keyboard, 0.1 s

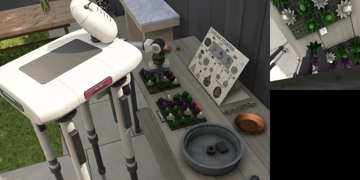R 41 1032 1445, 1 100 -1, 100 -1 6, 12. Base. Camera 1959, -6 60 80, 99 10 0

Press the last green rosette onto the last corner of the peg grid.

> a15 f4 w10 e1 x12
